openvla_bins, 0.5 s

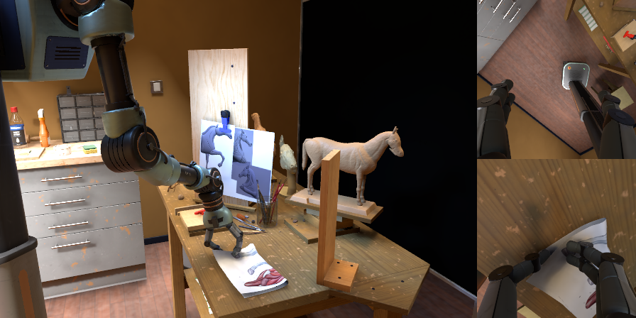R -33 282 1125, 26 94 22, 96 -23 -16, 24, tips 0 -18 140, 12 23 144, -12 22 144. L -688 -341 1246, 1 97 25, 90 10 -42, 126, tips 0 75 145, 12 -74 147, -12 -74 147. Camera 1353, -1 -97 -25

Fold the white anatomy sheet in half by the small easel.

128 128 128 127 125 128 113 128 110 132 128 138 130 128 138 130 128 128 128 128 128 128 255 128 128 128 128 128 128 128 128 128
